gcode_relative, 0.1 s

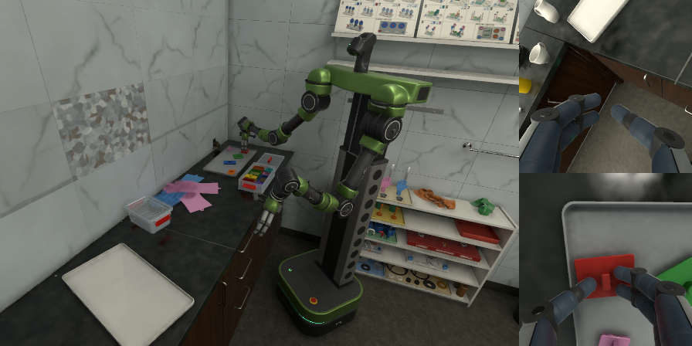R 202 -845 30, 2 2 -100, 63 78 3, 21, tips 0 -20 145, 12 19 147, -12 19 147. L 628 223 167, 61 28 -74, -26 -81 -52, 12, tips 0 15 145, 12 -14 147, -12 -14 146. Base. Camera 1040 962 866, -42 -78 -46, -89 45 6

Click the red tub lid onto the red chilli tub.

T1 G91 G1 X0.0 Y0.0 Z0.0 A0.0 B0.0 C0.0 S13.2
T1 M100 (thumb) 0.0 2.6 0.0
T1 M100 (index) 0.0 -3.0 0.0
T1 M100 (middle) 0.0 -2.5 0.0
